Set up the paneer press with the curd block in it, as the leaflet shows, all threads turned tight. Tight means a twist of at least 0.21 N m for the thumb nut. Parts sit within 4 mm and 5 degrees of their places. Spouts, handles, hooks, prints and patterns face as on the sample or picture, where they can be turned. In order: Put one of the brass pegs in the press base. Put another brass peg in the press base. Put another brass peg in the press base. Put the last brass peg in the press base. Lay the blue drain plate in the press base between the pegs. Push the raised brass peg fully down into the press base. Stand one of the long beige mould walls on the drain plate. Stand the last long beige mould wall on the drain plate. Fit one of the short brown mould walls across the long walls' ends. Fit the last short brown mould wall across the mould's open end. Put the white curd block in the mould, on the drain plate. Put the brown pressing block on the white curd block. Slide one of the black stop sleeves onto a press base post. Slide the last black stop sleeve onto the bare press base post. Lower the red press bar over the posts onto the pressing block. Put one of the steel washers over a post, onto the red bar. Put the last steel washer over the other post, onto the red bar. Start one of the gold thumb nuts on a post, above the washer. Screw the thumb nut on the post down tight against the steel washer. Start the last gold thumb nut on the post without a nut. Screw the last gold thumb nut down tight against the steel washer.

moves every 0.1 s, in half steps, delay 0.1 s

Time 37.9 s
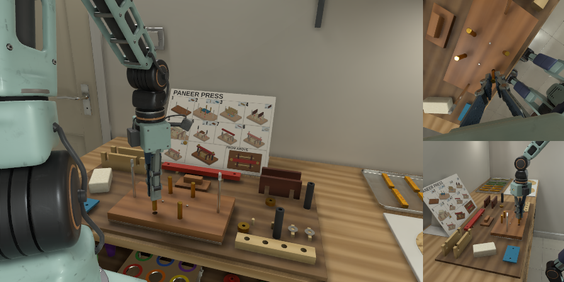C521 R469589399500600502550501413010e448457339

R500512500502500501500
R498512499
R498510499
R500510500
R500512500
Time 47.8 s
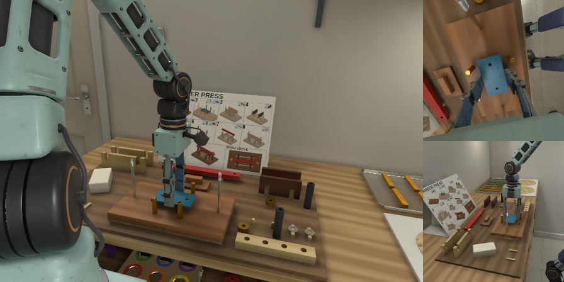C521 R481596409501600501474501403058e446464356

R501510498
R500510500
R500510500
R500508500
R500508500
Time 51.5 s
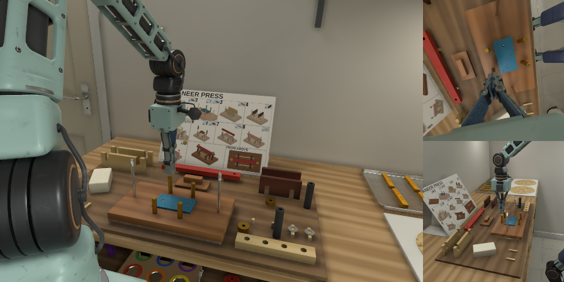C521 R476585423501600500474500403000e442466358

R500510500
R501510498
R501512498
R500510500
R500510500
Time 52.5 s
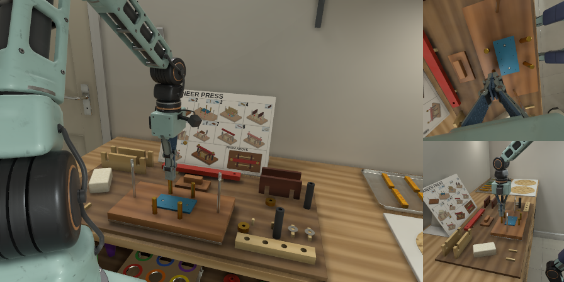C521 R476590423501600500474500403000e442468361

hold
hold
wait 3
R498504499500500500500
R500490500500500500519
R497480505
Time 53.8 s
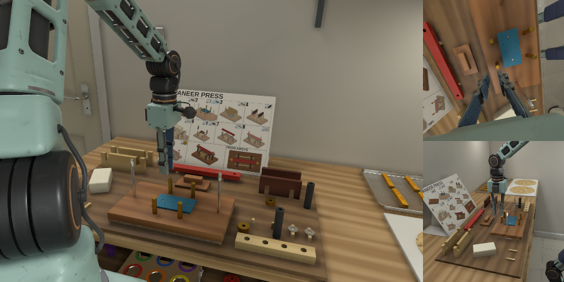C521 R471586430501600501474501403025e440469362

R435502597
R433502598
R434500594
R434500596
R434502599
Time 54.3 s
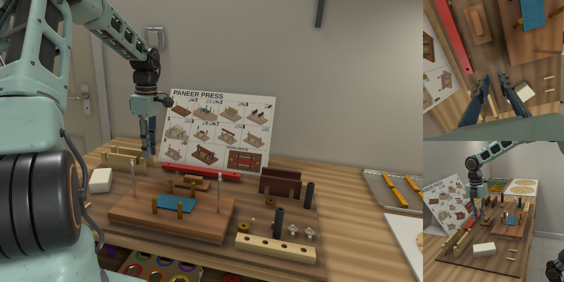C521 R453586456501600500474500403025e433483377

R438502596
R443506587
R448510577
R463516557
R479516536
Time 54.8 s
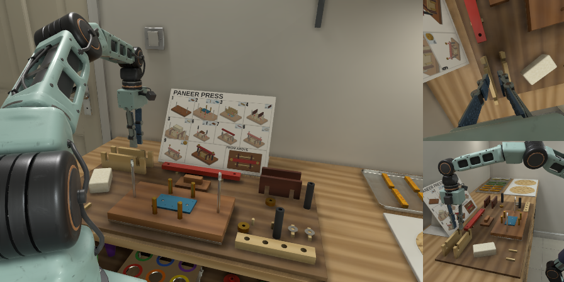C521 R437587480501600500474500403025e433508393

R490510519
hold
hold
hold
R499500502
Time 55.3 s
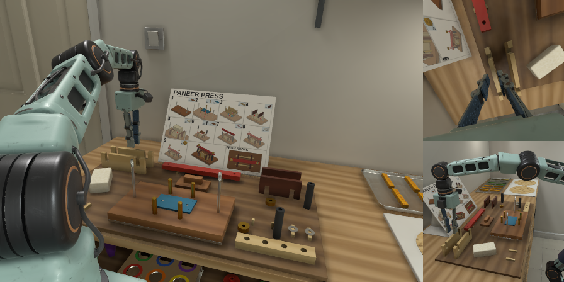C521 R434589485501600500474501403025e436517397

hold
hold
hold
R501510498
R499520497
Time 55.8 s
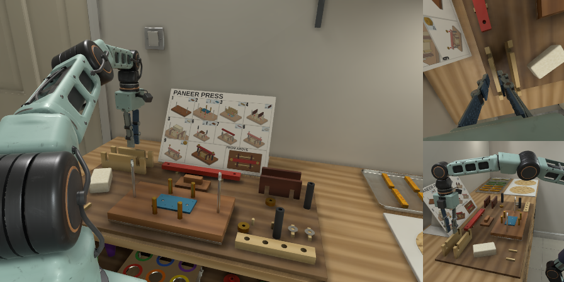C521 R433590485500600501474501403025e436517397

R499530497
R501534498
R500532500
R500524500
R500512500
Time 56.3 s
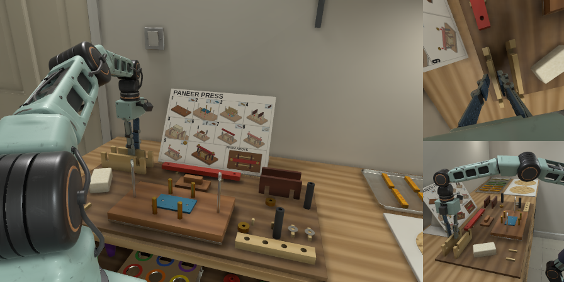C521 R433598485500600501474501403025e434518397

hold
hold
R500500500500500500475
hold
hold
hold
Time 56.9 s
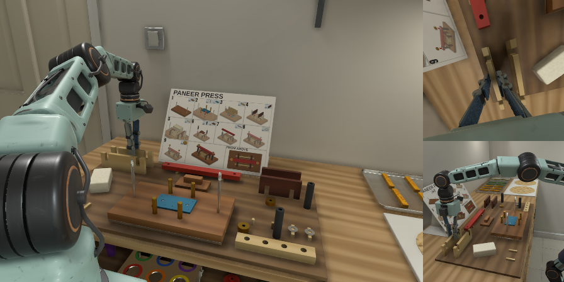C521 R433599485500600501474501403014e434519397

hold
hold
hold
hold
R501490498
R505476496
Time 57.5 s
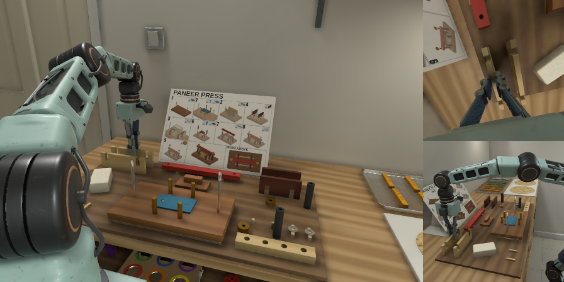C521 R433598485500600501474501403011e434519397

R514458482
R524446467
R534430452
R542424441e492408451
R552434430e495410445
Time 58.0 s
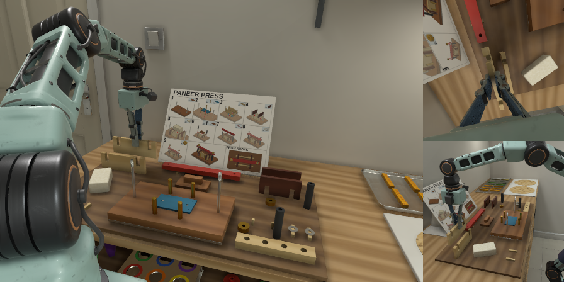C521 R440584477500600501474501403011e433503391

R559452423
R563472415
R565490412
R567498411
R567500411
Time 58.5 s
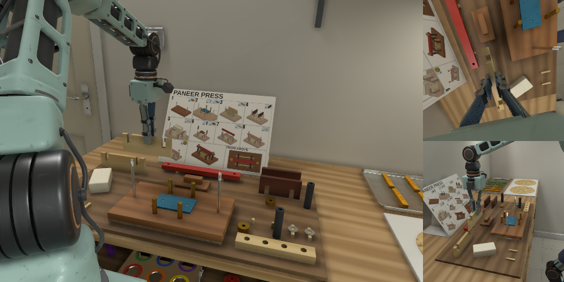C521 R456576454500600502474501403011e434480374

R567500411
R567498411
R567498411
R565500415
R560500421
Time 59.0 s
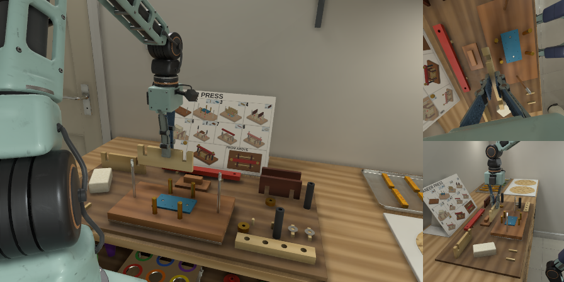C521 R475576430500600501474501403011e441467359

R552502430
R536506453
R520514474
R508530489
R504546497
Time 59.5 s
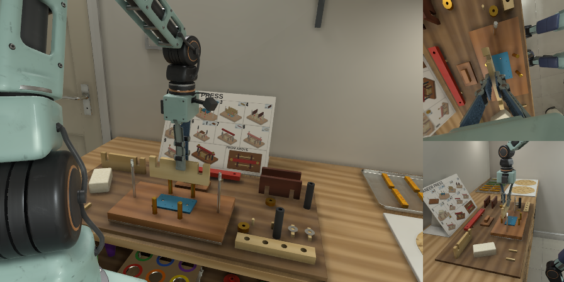C521 R485578416501600501474501403011e447462351

R500544500
R499532502503500499500
R500516500
hold
R500500500
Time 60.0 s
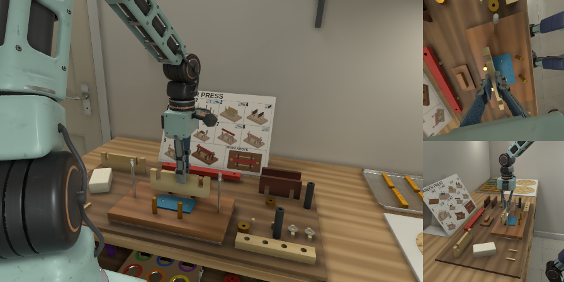C521 R486587416501600501474502403011e447464356

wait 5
R499502502
R500506504
R499508506
R500508504
R499508502
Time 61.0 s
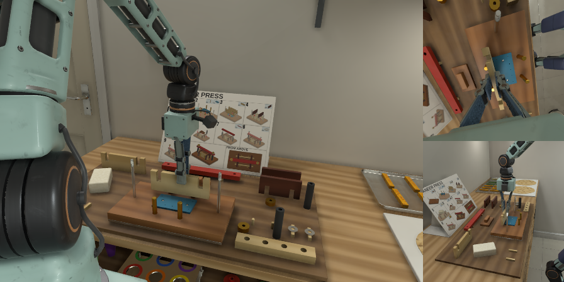C521 R485588417501600501474502403011e446465357

R500510500
R498510499
R500508500
R500508500
R500508500
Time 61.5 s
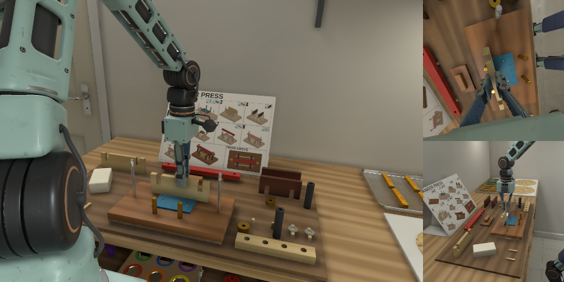C521 R485591417501600501474502403011e447466359

hold
hold
R500500500500500500513
R500498500
hold
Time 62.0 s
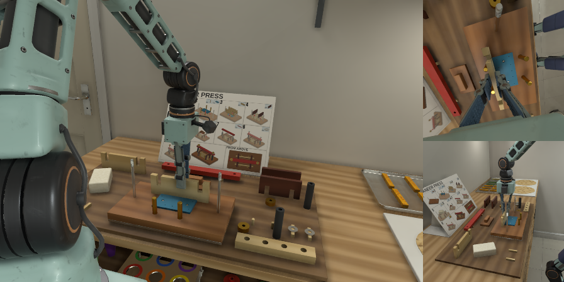C521 R485591417501600501474502403018e447466359

hold
hold
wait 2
R500486500
R500470500
R500462500
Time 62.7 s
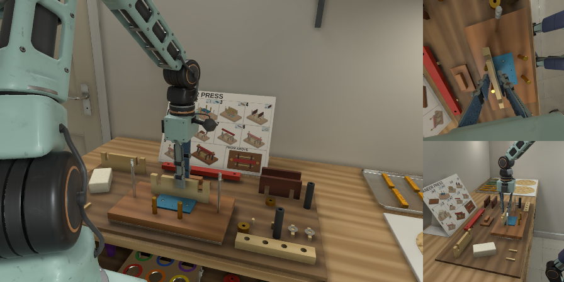C521 R485589417501600501474502403024e447465358

R496464503
R485474515
R469486529
R447496549e470516523
R430498565
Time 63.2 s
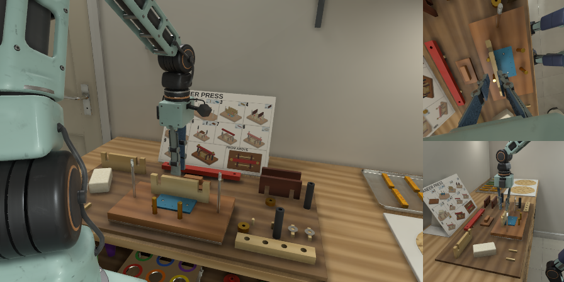C521 R481582421501600501474502403024e445464355

R420500575
R416500578
R416502578
R415502580
R415500580
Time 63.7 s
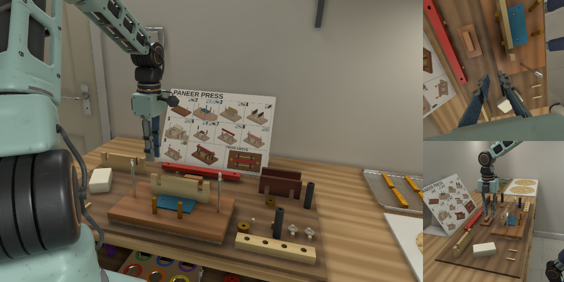C521 R458582442501600501474501403024e435472365

R416500578499500502500
R416504578
R419510577
R424522571
R437532559
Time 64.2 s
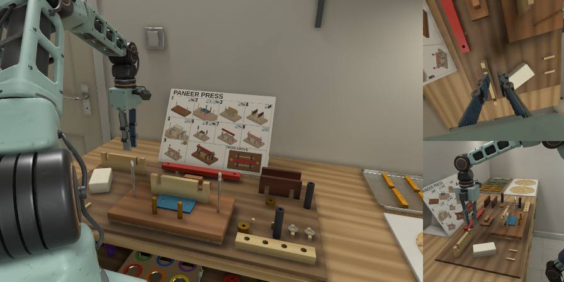C521 R435583463501600500474500403024e427487378

R458532541
R476524524
R493512510
hold
hold
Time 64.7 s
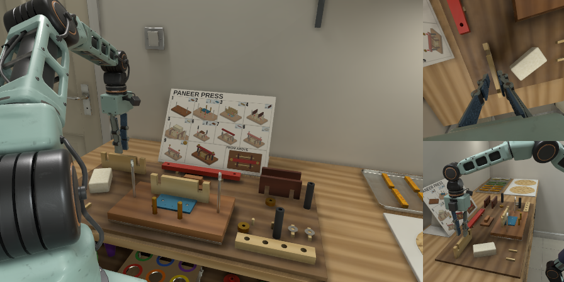C521 R427589471501600500474500403024e425499386

hold
R500500500
hold
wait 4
R501510498
R501520498
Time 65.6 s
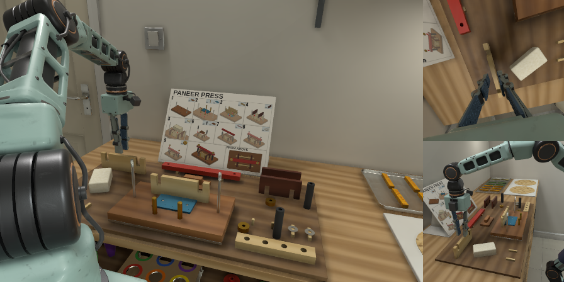C521 R427589471500600501474501403024e425498385

R501532498
R501536498
R500532500
R500524500
R500514500
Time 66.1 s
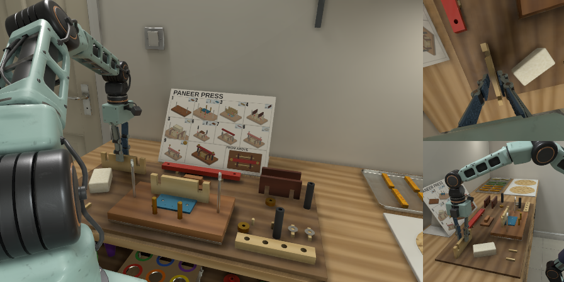C521 R427598471500600500474501403024e424501387

hold
hold
R500498500500500500476
hold
hold
hold
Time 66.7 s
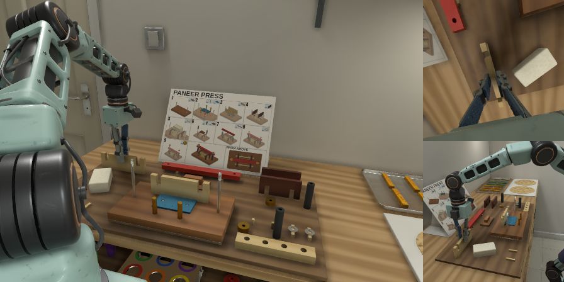C521 R427599471500600501474501403012e424501387

hold
hold
hold
hold
R500490500
R504478497
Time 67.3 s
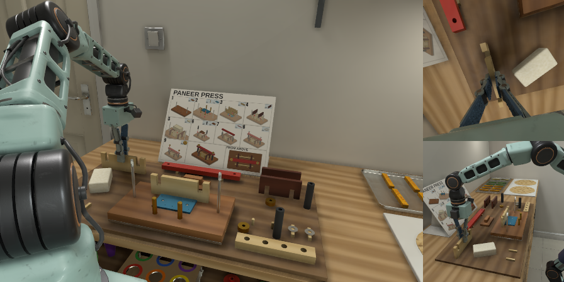C521 R427599471500600500474501403011e424501387

R515462488
R531448476
R545432462e510442464
R553420456
R558424449
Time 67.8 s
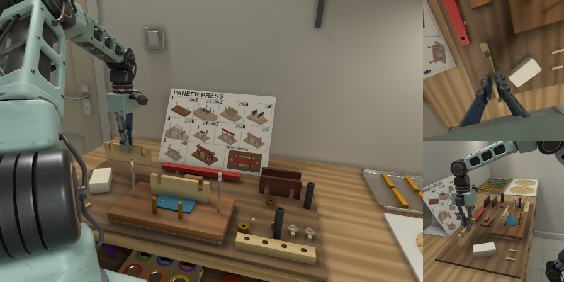C521 R435585465500600501474501403011e426491381

R567434442
R575456435
R582474430
R585490429
R584498427
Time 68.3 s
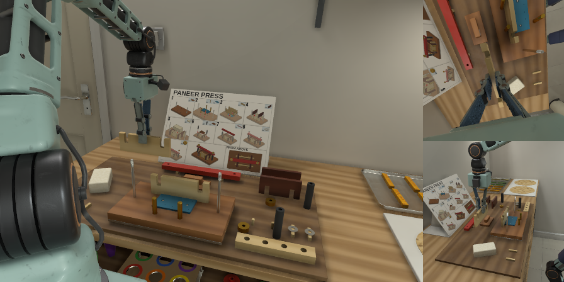C521 R455572447500600501474501403011e433474368

R578500421
R570498415
R558498406
R548500401
R532502397
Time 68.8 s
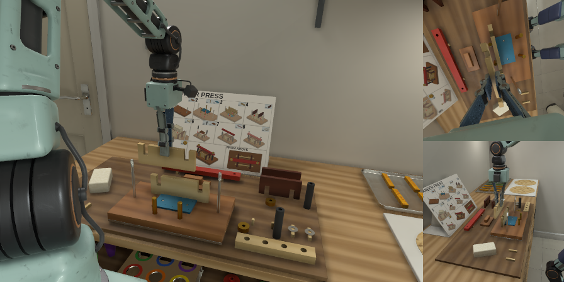C521 R474572424500600501474501403011e442463353

R520506398
R512516413
R506530438
R502546467
R502556488
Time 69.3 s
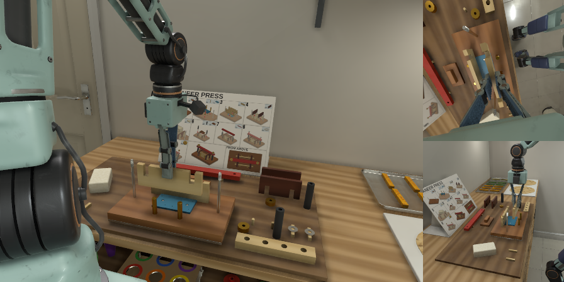C521 R478577401500600501474501403011e448456336

R501550498
R500534500
R500516500
hold
hold
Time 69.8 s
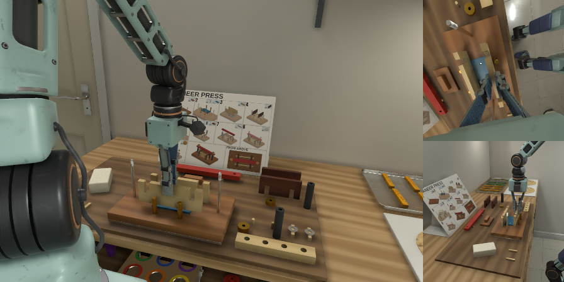C521 R479587401501600500474500403011e447458343

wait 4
R499502497
R497506496
R498508495
R500510496
R501510498
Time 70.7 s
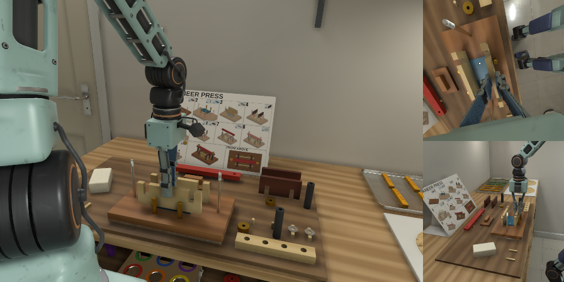C521 R478588400501600500474500403011e447458343

R500510500
R500508500
R500508500e493504510
R500508500e493506510
R499506502
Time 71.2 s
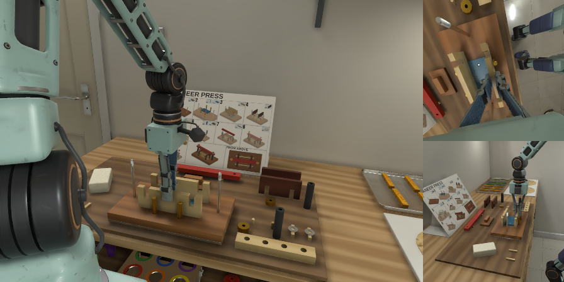C521 R478591400500600500474500403011e446459346

R500504500
R500502500
R500500500
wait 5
R500498500500500500513
hold
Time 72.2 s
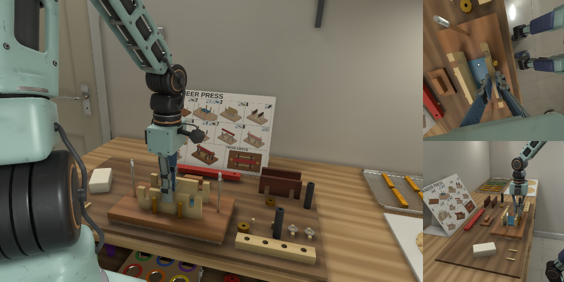C521 R478591400500600500474500403011e446459346

hold
hold
hold
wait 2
R500488500
R500474500
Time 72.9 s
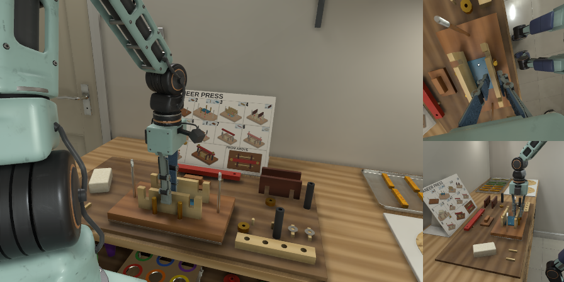C521 R478591400500600500474500403024e446459346

R500462500
R504462502
R515472510
R530486520
R553496537
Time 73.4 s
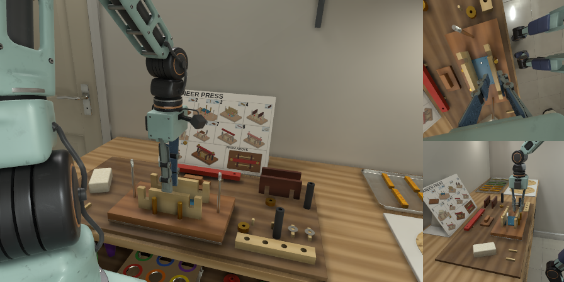C521 R480583400501600501474501403024e447457340

R573500550
R586500559
R593500563
R595500559
R598500554
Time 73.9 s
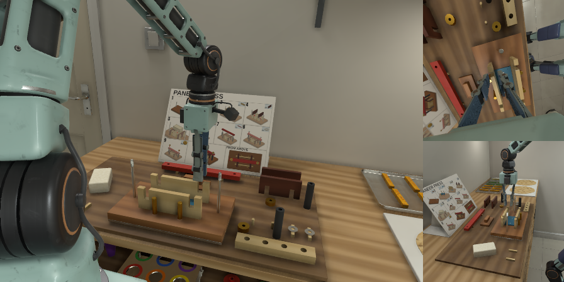C521 R500582414500600500474500403024e451465358

R601500549
R601500544
R603500541
R605502537
R608504532
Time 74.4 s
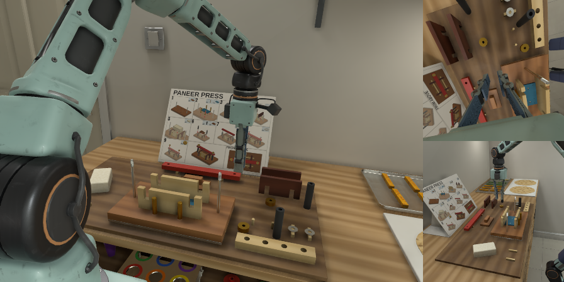C521 R528582427500600499474499403024e466479374

R607508529
R595520525
R581534522
R552532516
R531524510
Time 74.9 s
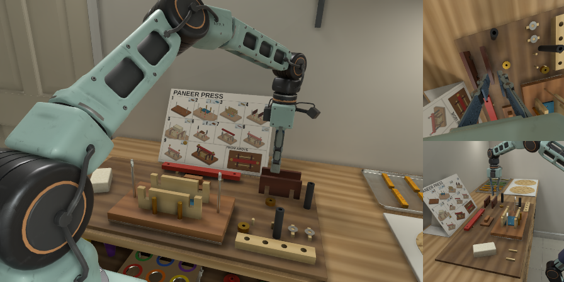C521 R554586434500600499474499403024e487497381

R512510504
hold
hold
R499500502
hold
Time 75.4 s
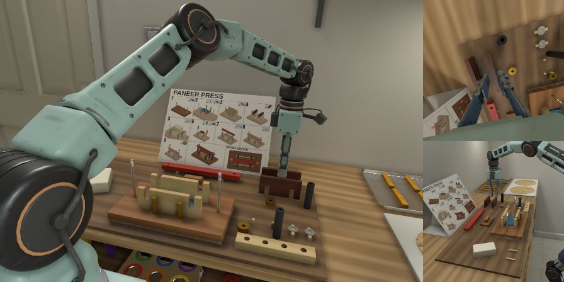C521 R558589435500600500474500403024e491501382

R500500500
hold
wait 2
R498510499
R498520499
R498530499
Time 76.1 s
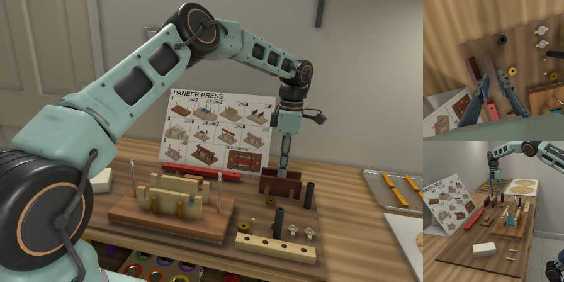C521 R558590435501600500474500403024e490501382

R499536497
R501534498
R500524500
R500512500
hold
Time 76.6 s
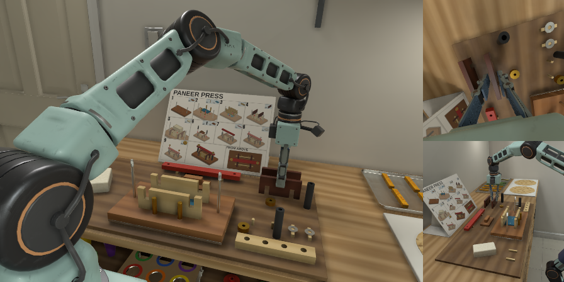C521 R558598435501600500474500403024e491504383

hold
R500500500500500500476
hold
hold
hold
hold
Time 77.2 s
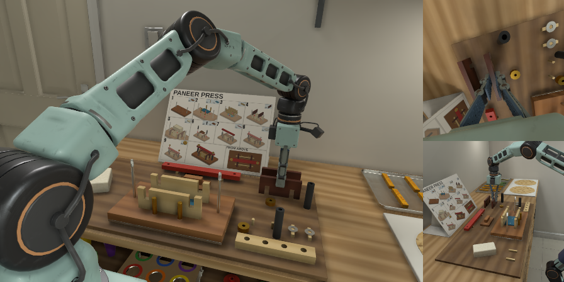C521 R558599435501600500474500403011e491504383

hold
hold
hold
R498488499500498500500
R492474498500494500500
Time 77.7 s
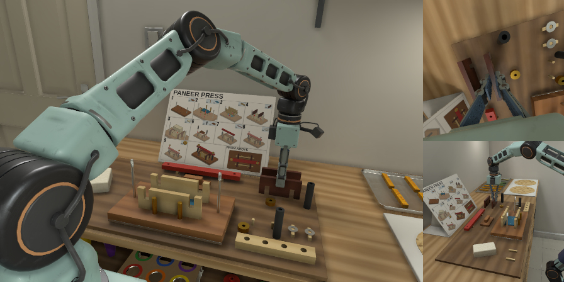C521 R558599435501600500474500403011e491504383

R474454489500482500500
R457438479500468500500e457438482
R442418472500458500500
R432414466499454502500
R421424461498446504500
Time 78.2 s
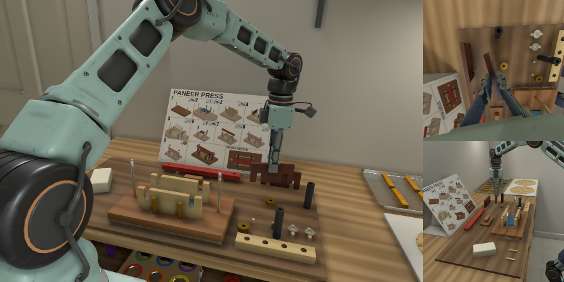C521 R548582430501600501501501400011e482490379

R412440456497436501500
R405464452497432501500
R402484450499430502500
R400496450499428502500
R400498450497428501500
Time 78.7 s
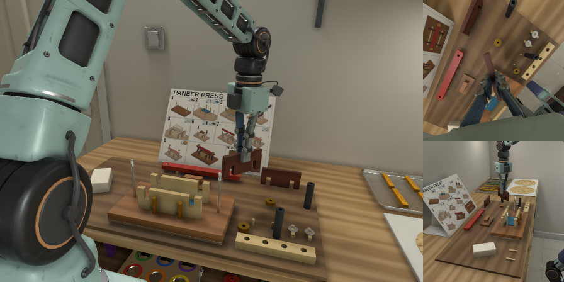C521 R523571418501600501559501419011e467468361

R401500452497430501500
R406500455499432502500
R421502461499442502500
R442506469498458504500
R468512483498478504500
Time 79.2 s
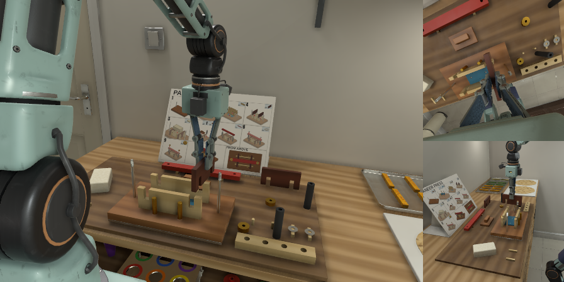C521 R498572406501600501594500467011e459458341

R488514493499492502500
R496510500500498500500
R500504500
hold
hold
hold
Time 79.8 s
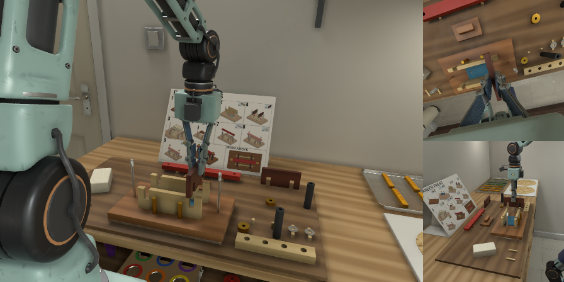C521 R495574404500600500597500474011e458457340

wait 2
R499506502
R501516503498500499500
R502526501
R500532500
R500530500
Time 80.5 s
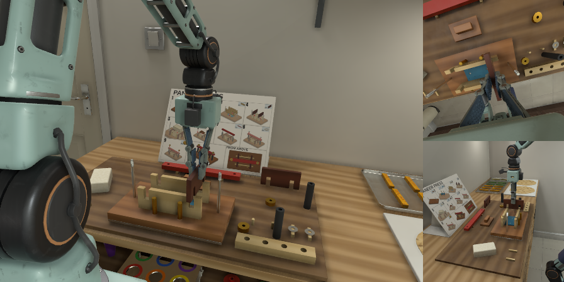C521 R496578405500600499597500474011e459458342

R500524500
R500512500
hold
hold
hold
R501504498
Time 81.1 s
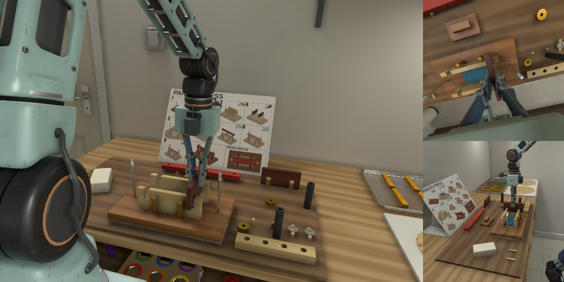C521 R495583405500600500597500474011e459459345

R500508500
R500510500
R500510500
R500510500
R500510500
